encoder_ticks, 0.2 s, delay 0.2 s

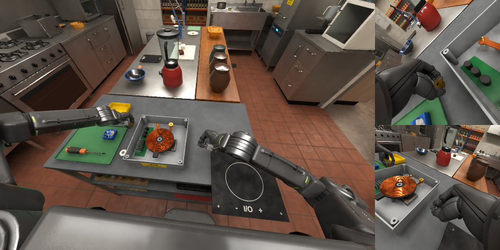R joints 33 40 -56 135 28 -74 74, 399 -22 151, -6 43 -90, 99 16 1, 0, tips 13 36 102, 20 42 105, 4 41 105, -8 35 51, -18 34 46. L joints 92 66 -125 96 48 -30 60, 535 374 64, -1 0 -100, -100 0 1, 17, tips 13 -25 104, 20 -53 105, 5 -55 105, -9 -36 47, -18 -35 43. Torso joints 819. Base. Head 6 52. Camera 129 9 622, 62 6 -78, 10 -99 0
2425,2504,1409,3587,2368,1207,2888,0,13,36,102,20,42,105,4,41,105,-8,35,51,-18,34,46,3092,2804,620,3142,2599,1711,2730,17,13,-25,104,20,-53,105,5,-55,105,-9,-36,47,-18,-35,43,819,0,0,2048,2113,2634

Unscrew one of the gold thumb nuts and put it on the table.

2425,2505,1409,3588,2368,1206,2889,0,14,37,102,20,40,104,4,40,104,-8,35,51,-18,34,46,2981,2765,660,3075,2503,1760,2814,2,14,-45,97,19,-45,103,5,-45,101,-9,-36,46,-18,-35,43,818,0,0,2048,2113,2634
